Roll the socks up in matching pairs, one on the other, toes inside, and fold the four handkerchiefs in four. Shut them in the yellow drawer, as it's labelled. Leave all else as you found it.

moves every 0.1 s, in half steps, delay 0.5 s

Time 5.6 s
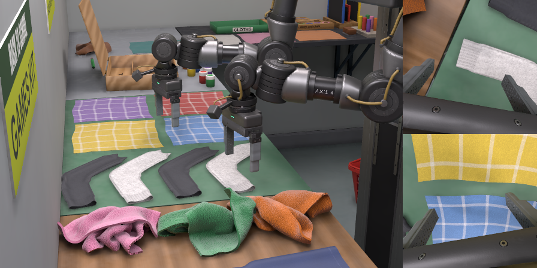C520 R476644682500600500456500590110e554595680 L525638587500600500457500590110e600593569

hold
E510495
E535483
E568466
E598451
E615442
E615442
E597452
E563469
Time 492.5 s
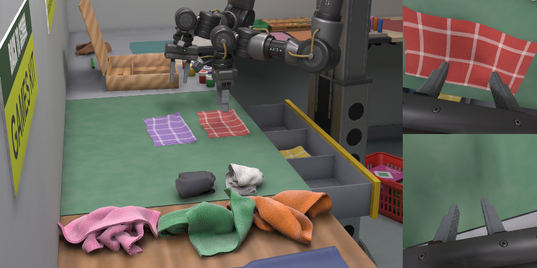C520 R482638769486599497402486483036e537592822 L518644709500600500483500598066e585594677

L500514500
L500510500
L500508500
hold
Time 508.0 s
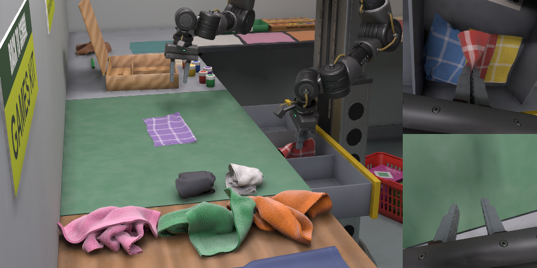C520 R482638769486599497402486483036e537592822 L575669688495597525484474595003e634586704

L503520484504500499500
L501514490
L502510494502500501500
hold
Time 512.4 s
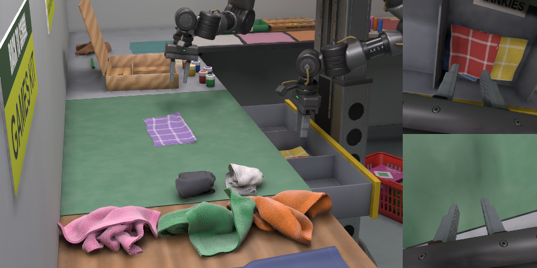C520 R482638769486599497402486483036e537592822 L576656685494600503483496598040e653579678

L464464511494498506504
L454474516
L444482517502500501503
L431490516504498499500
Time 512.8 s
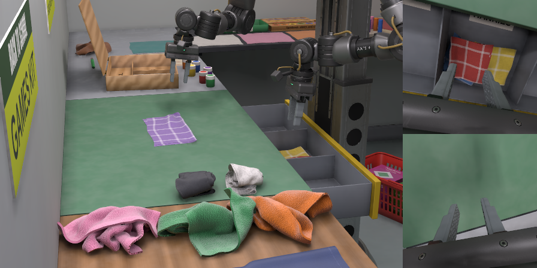C520 R482638769486599497402486483036e537592822 L570647686487599496482502598043e638579642

L421492515504498499500
L408492515503498499500
R498500499 L399492516503498499505
L394492519503498499500
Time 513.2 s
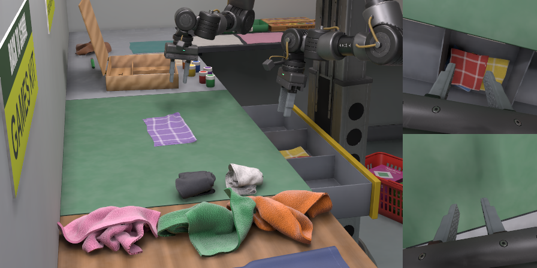C520 R482638769486599497402486483036e537592822 L562641687484598492481505598050e622579631

L392494518
L397494516502498501500
L402496513502498501505
L407496512
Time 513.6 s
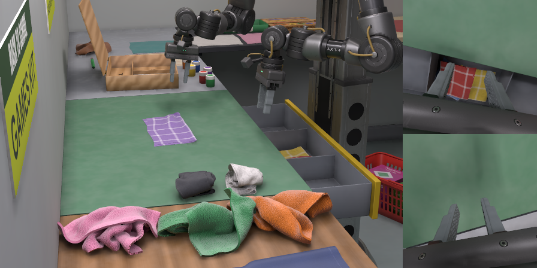C520 R482638769486599497402486483036e537592822 L543639690485599495479502598055e618590655

L412498510500500500500
L417498507
L420500504500498500500
L421500502
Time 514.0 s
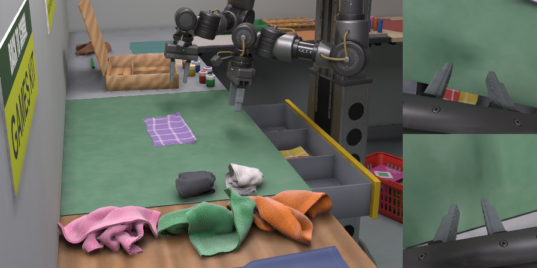C520 R482638769486599497402486483036e537592822 L524638693486599496478501598060e605594666

L419502502502498501504
L422502501
L423502501500500500505
L432502500
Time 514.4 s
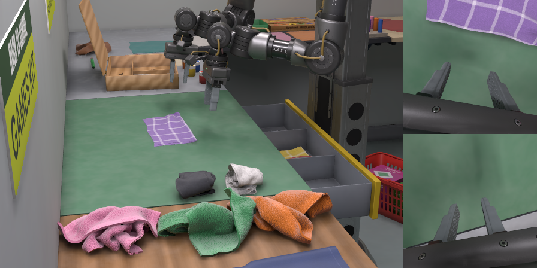C520 R482638769486599497402486483036e537592822 L506638695487599496478501597060e589595674

L443502499
L466500499499498502500
hold
L500500500
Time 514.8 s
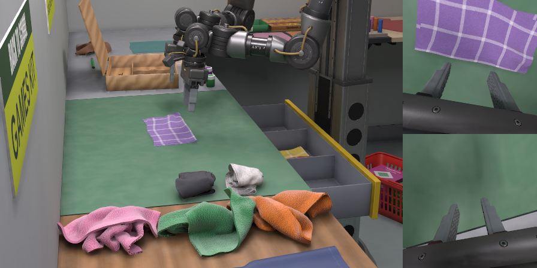C520 R482638769486599497402486483036e537592822 L490638695487599497476500597060e575592681

L496500501
L487502500
L485500499
L492500499
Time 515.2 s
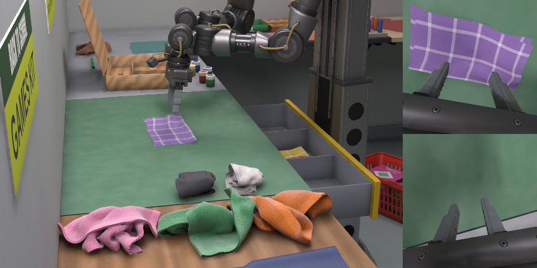C520 R482638769486599497402486483036e537592822 L480639695487599496476500597065e564588683

hold
hold
hold
hold
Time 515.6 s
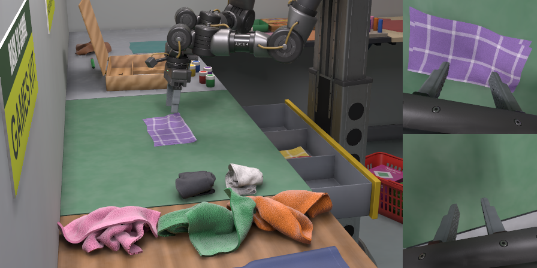C520 R482638769486599497402486483036e537592822 L478639695486599496476500597065e562587684

L498506499
L496514499
L496526499e499500497
L495534496e498500493
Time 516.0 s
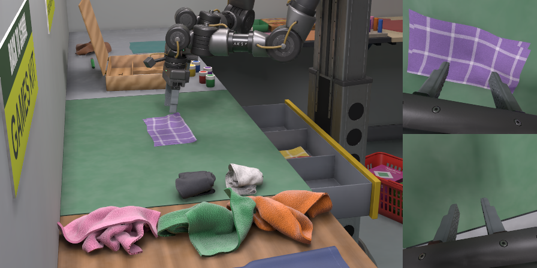C520 R482638769486599497402486483036e537592822 L478639695486599496476500597065e562587684

L496540494e496498494
L495540496e492496497
L496536499e492496497
L496530499e493498496
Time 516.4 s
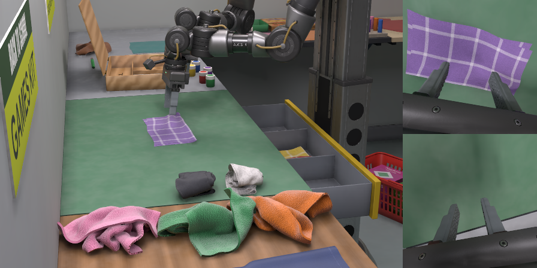C520 R482638769486599497402486483036e537592822 L478642695486599496476500597065e562587684

L498522499e495498496
L498516499
L500512500
L500510500
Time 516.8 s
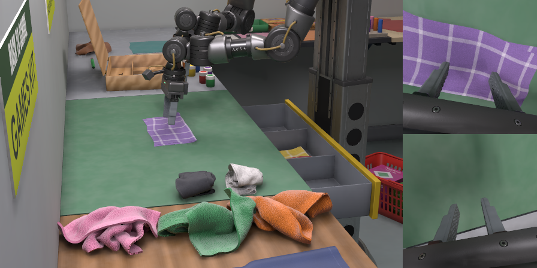C520 R482638768486599497402486483036e537592822 L477649694487599496476500597065e561587683

L500508500
hold
hold
hold
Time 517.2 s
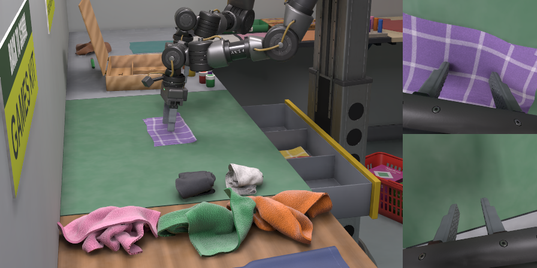C520 R482638768486599497402486483036e537592822 L476653694487599496476500597065e559586683

L500504500500500500497
hold
hold
hold
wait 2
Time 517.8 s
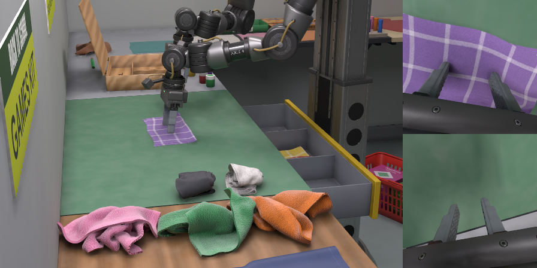C520 R482638769486599497402486483036e537592822 L476654694486599496476500597065e559586683

L501504498500500500494
hold
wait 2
L503504499500500500494
hold
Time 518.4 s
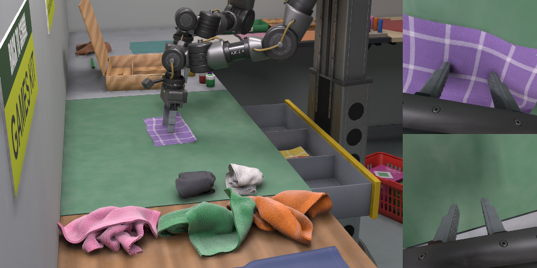C520 R482638769486599497402486483036e537592822 L476654694486599497476500597062e559586683

hold
hold
L500504500500500500495
hold
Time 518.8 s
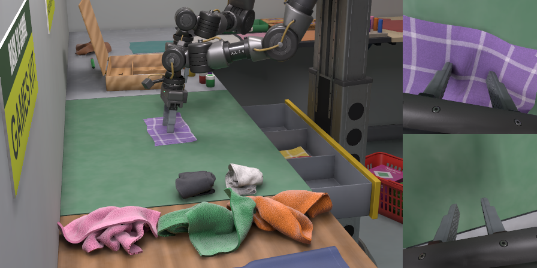C520 R482638769486599497402486483036e537592822 L476654694486599497476500597051e559586683

hold
hold
L501504498501500498494
hold
L500504500500500500500
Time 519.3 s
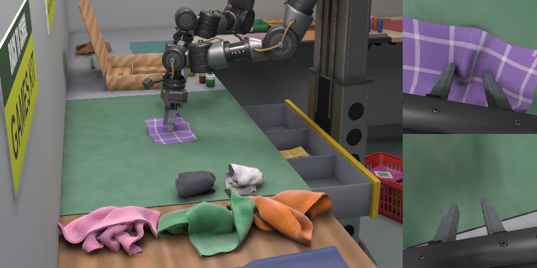C520 R482638769486599497402486483036e537592822 L476654694486599497476500597046e559586683

hold
L501504498500500500494
hold
hold
hold
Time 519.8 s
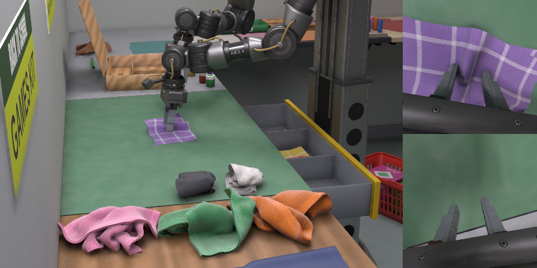C520 R482638769486599497402486483036e537592822 L476654694487599497476500597040e559586683

L502504501500500500495
hold
hold
hold
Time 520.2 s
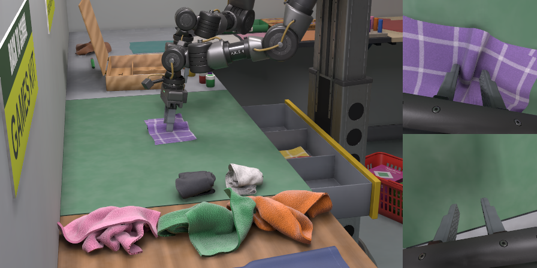C520 R482638769486599497402486483036e537592822 L476654694486599497476500597034e559586683

L501504498500500500494
hold
hold
hold
L500504500500500500495
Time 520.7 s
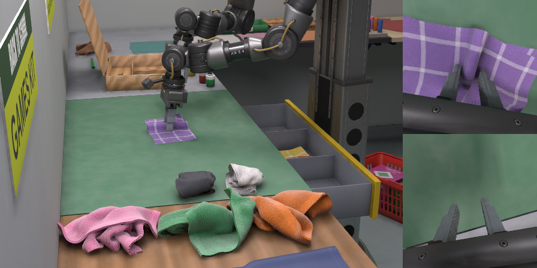C520 R482638768486599497402486483036e537592822 L476654694486599497476500597029e559586683

hold
hold
hold
L501504498500500500494
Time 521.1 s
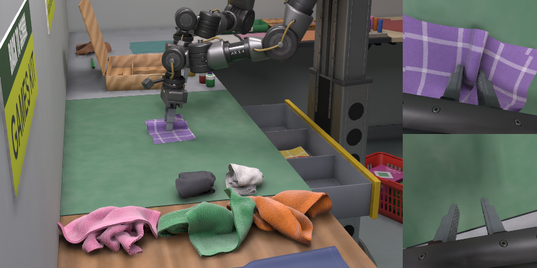C520 R482638769486599497402486483036e537592822 L476654694486599497476500597023e559586683

hold
hold
hold
L502504501500498500494
L502504501500498500494
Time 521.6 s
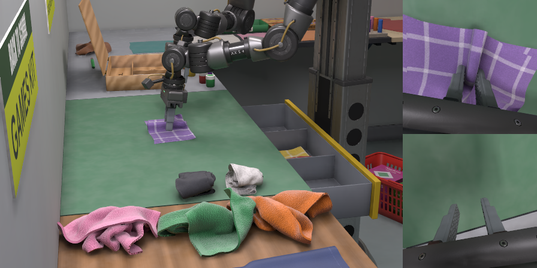C520 R482638769486599497402486483036e537592822 L476654694486599497476500597012e559586683

L502504501500500500495
L501504498500500500495
hold
hold
hold
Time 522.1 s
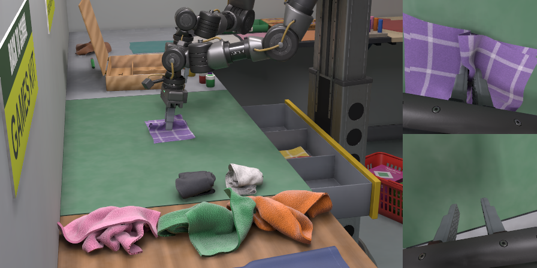C520 R482638768486599497402486483036e537592822 L476654694486599497476500597009e559586683

L500502500
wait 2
L503498499
L503492499
L503482499
L503474499
L503470499
L503466499
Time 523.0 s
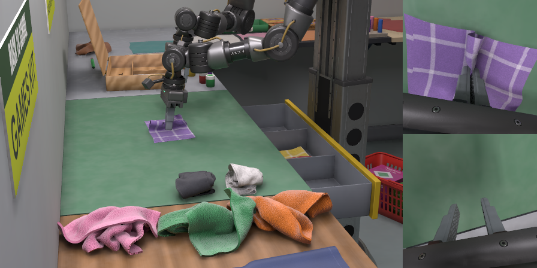C520 R482638768486599497402486483036e537592822 L476654694486599497476500597003e559586683

L504464499
L505466498
L510468497
L512468496498500499500
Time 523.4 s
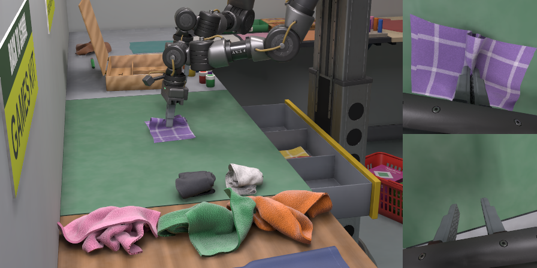C520 R482638769486599497402486483036e537592822 L477651694486599497476500597003e561587683

L516466495
L522464493498502499500
L529462491498502499500
L533462490
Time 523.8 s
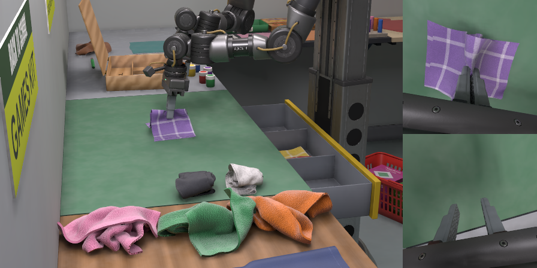C520 R482638769486599497402486483036e537592822 L478643693486599497476500597003e563588682

L535464491496500501500
L540466488
L542470487496502499500
L544474488496502499500
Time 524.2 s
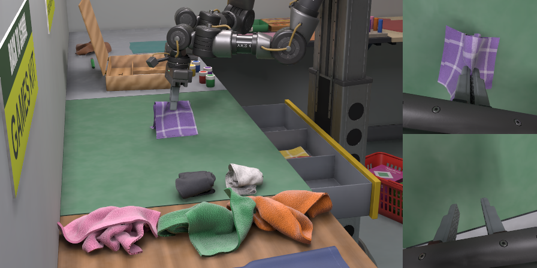C520 R482638769486599497402486483036e537592822 L481637693486599496476501597003e565589682

L546480488
L547486487497500501500
L551492486497502501500
L558496486496502499500
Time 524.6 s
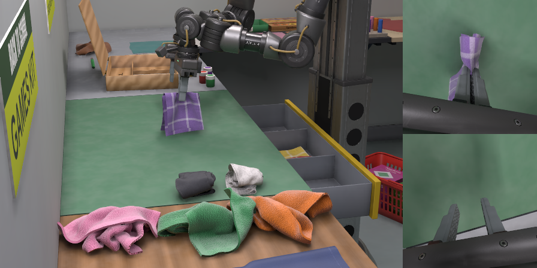C520 R482638769486599497402486483036e537592822 L488630690486599494477503597003e571591679

L566496487496502499500
L573496485496502499500
L580498483496502501500
L584498482
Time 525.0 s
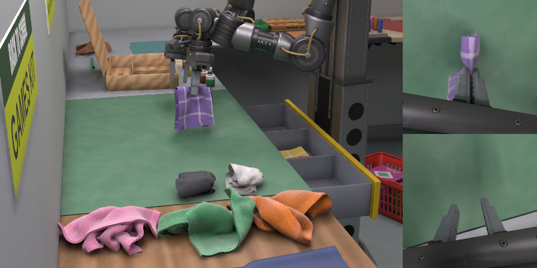C520 R482638769486599497402486483036e537592822 L499625688485599492477505597003e581594676

L586498483498502499500
L586500485496502499500
L582500488
L577500491498502499500
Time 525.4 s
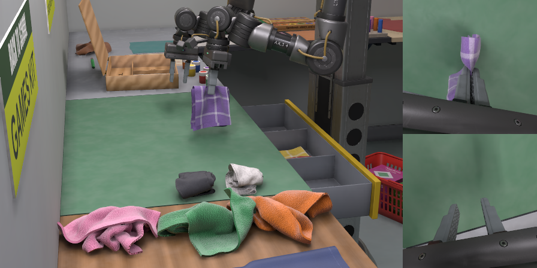C520 R482638769486599497402486483036e537592822 L510624685485598490479507598003e590595673

L575502492
L574502494499502497500
L575504496
L575506496
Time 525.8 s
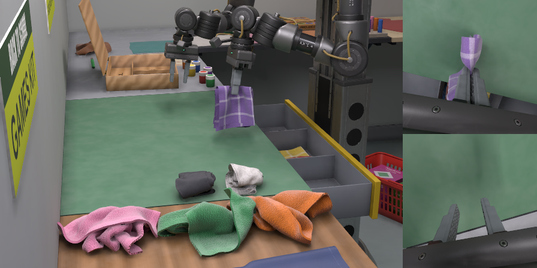C520 R482638768486599497402486483036e537592822 L528624682485598488480509598003e607595668

L575510496501500498500
L571510497
L565512497501500498500
L558514499501502496500
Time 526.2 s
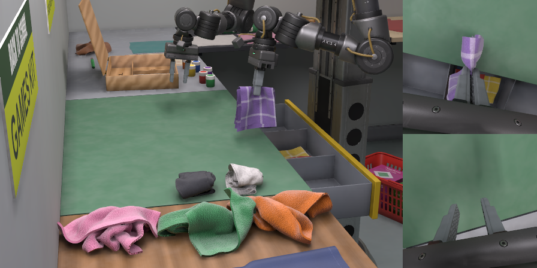C520 R482638768486599497402486483036e537592822 L543624680485598487481510598003e622591662

L549514500
L540516501
L532522500501500498500
L523530500
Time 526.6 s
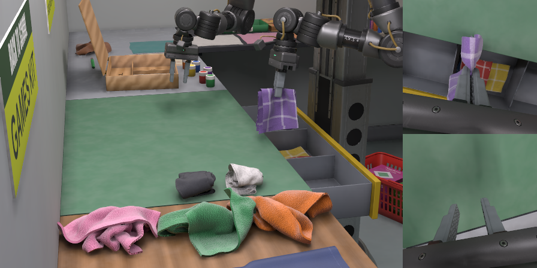C520 R482638768486599497402486483036e537592822 L558626680486598487482510598003e636585656

L519540500503500499500
L516548501503500499500
L516554503503500499500
L513556505504500499500
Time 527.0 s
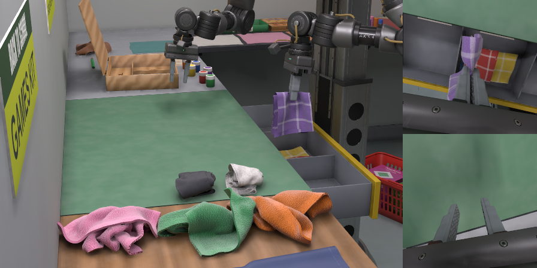C520 R482638769486599497402486483036e537592822 L570629679487598488483510598003e645578649

L511552504
L510548501e394488409
L509538499503500499500e394486421
L509526499e421484447
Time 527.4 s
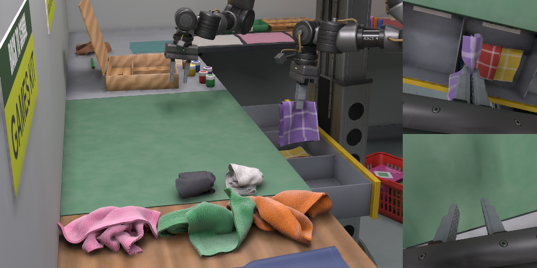C520 R482638769486599497402486483036e537592822 L574638680488599489483509598003e643577643

L508514501e457490472
Le486496491
hold
hold
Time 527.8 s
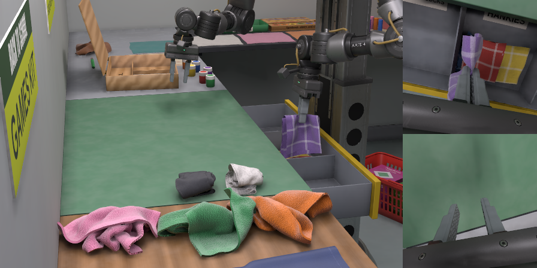C520 R482638769486599497402486483036e537592822 L575647680488599490483508598003e629575630

hold
hold
hold
L500500500
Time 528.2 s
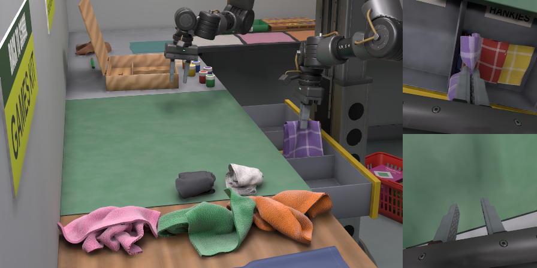C520 R482638768486599497402486483036e537592822 L576650680489599491483507598003e618573622

hold
L499504502
L500506506498500499500
L498512512
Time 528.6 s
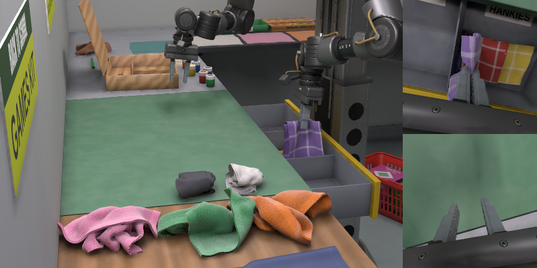C520 R482638768486599497402486483036e537592822 L576650680489599491483507598003e619573623

L499516515498500499500
L497516516
L497516520498500499500
L497516522496500499500
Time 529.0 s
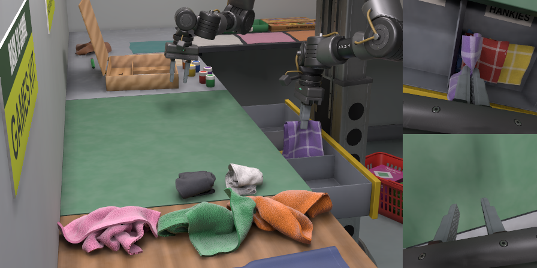C520 R482638768486599497402486483036e537592822 L577651680489599491483507598003e617573622

L498514525
L496514530496500499500
L495514532494500500500
L495514534494500500500
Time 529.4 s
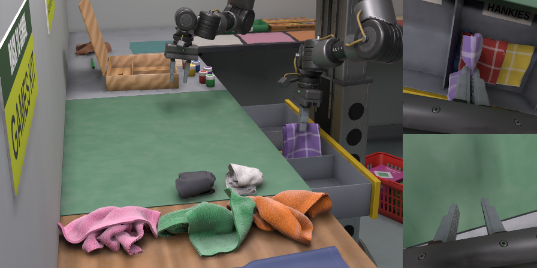C520 R482638768486599497402486483036e537592822 L576654683489599490483508598003e610575623

L495512532494500500500
L495512532494500498500
L495510532494500498500
L495510532494500498500
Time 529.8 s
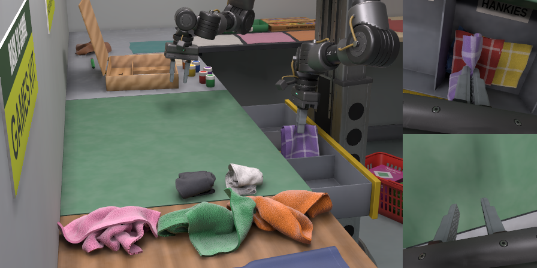C520 R482638768486599497402486483036e537592822 L575657688490599487483511598003e607580629

L495510532494500500500
L494510530496500501500
L493508525496500501500
L495506520496500499500
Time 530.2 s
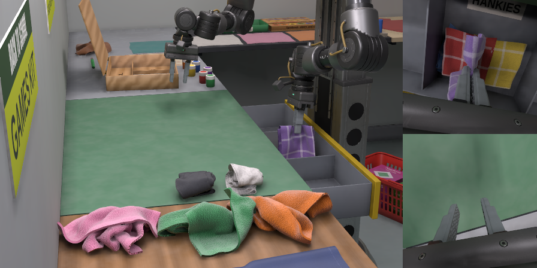C520 R482638768486599497402486483036e537592822 L574659695491598483483516597003e604585637

L500504513
L500502506
L499500502
hold
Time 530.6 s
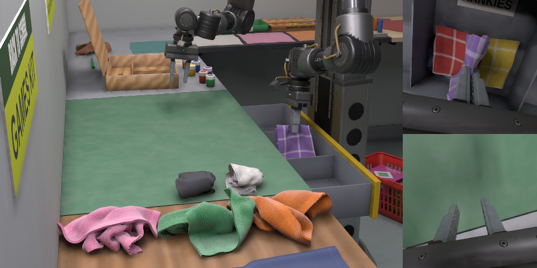C520 R482638769486599497402486483036e537592822 L573662701491597479483519597003e601588644

hold
hold
hold
hold
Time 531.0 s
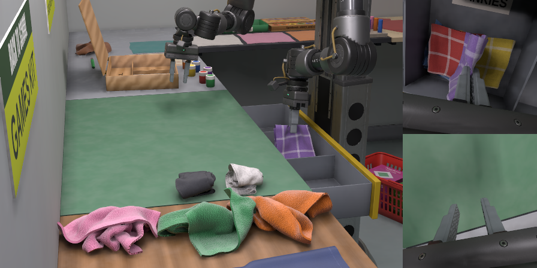C520 R482638769486599497402486483036e537592822 L573662704491597478483521596003e601589646

hold
hold
hold
hold
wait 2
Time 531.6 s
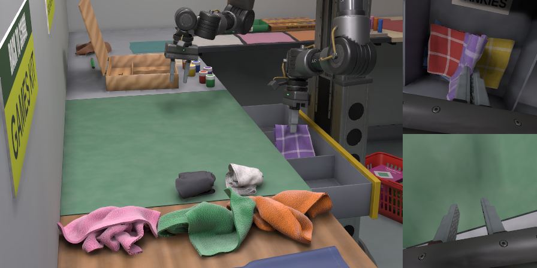C520 R482638768486599497402486483036e537592822 L573662704491597478483521596003e601589646

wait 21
L499502504498500499500
L500506506
L498510512496500499500
L497514516496500501500
L497516520496500501500
L498518518494500500500
L499516521494500498500
L498514518494500498500
